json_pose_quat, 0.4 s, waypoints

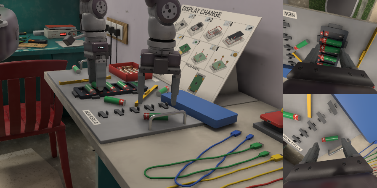R 465 -220 70, -2 1 -100, 93 -37 -2, 73. L 375 29 48, 1 -13 -99, -7 99 -13, 64. Base. Camera 115 -939 363, 37 87 -33, 92 -38 4
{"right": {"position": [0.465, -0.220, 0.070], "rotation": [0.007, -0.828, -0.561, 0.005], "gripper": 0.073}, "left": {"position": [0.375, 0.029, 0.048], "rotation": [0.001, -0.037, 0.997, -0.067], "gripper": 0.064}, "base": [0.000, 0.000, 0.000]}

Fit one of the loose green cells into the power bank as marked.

{"right": {"position": [0.465, -0.220, 0.069]}, "left": {"position": [0.375, 0.031, 0.040], "rotation": [-0.003, -0.037, 0.999, -0.033], "gripper": 0.052}}
